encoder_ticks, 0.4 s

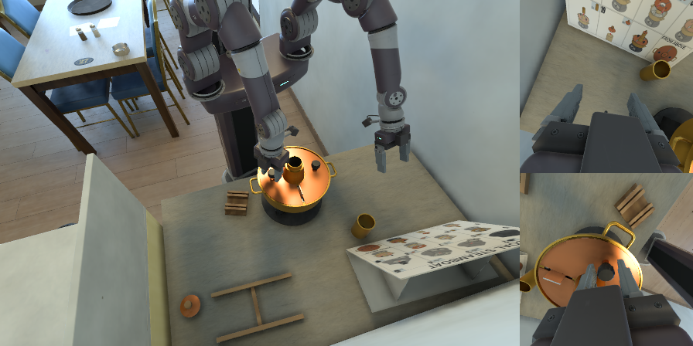R joints -7 18 36 100 -1 26 76, 406 -148 196, 0 0 -100, -93 -37 0, 41. L joints 5 27 48 73 58 6 -66, 580 212 178, 50 -4 -87, -9 -100 0, 84. Torso joints 789. Base. Camera 795 -389 877, -50 26 -83, 52 85 -5
1970,2252,2456,3190,2041,2343,2911,41,2101,2350,2595,2876,2707,2113,1295,84,789,0,0,2048

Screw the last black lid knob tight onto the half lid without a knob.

1971,2254,2455,3192,2039,2338,2345,41,2101,2350,2595,2876,2707,2113,1295,84,789,0,0,2048
